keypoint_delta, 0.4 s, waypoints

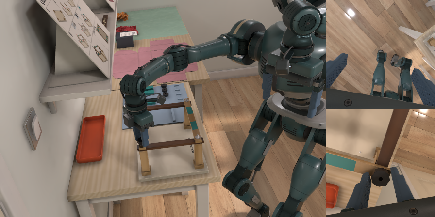R -127 676 855, 0 100 -1, 59 -1 -81, 35. L 266 442 667, 0 100 0, -65 0 76, 110. Base. Camera 840, -4 55 84, 100 8 0

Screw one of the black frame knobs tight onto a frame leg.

R500500500519499473479500527 L500500500 B500500500
